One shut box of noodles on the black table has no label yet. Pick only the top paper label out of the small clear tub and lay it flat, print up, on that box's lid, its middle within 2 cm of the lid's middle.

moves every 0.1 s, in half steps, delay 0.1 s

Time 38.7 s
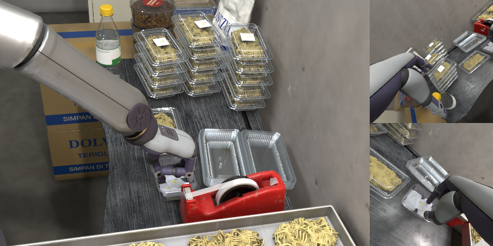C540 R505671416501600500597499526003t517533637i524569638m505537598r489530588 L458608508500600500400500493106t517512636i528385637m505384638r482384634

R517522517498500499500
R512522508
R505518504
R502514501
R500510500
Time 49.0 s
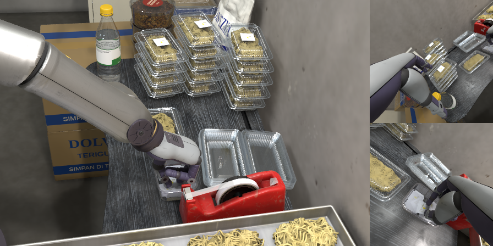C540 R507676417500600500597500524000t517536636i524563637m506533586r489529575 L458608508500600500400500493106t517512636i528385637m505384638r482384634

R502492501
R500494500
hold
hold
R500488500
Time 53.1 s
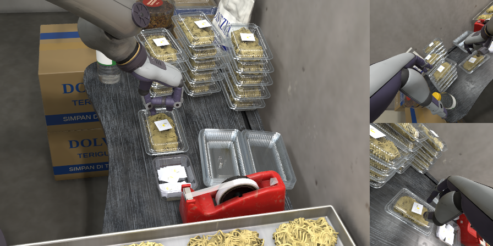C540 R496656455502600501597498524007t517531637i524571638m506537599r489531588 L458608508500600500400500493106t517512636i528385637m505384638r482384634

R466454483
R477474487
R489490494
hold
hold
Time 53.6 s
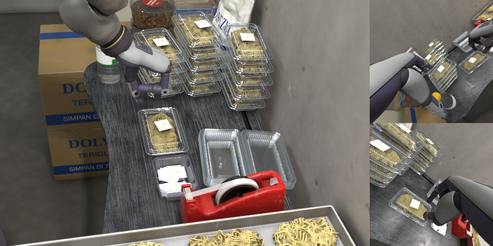C540 R490647452502600501597498524007t517531637i524571638m505537599r489531588 L458608508500600500400500493106t517512636i528385637m505384638r482384634

hold
hold
R500500500
hold
hold
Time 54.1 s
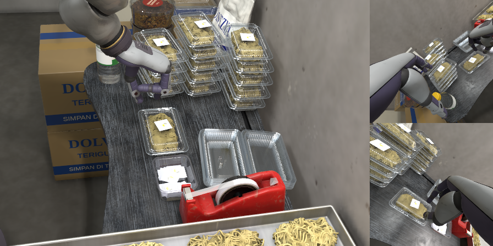C540 R490647452501600500597499524007t517531637i524571638m506537599r489531588 L458608508500600500400500493106t517512636i528385637m505384638r482384634

hold
hold
hold
hold
hold
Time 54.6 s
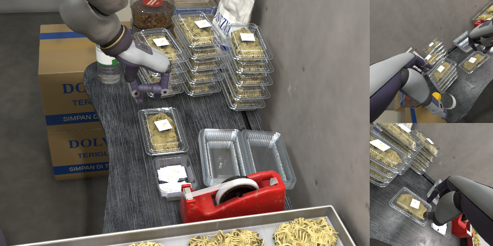C540 R490647452501600500597499524007t517531637i524571638m506537599r489531588 L458608508500600500400500493106t517512636i528385637m505384638r482384634

done
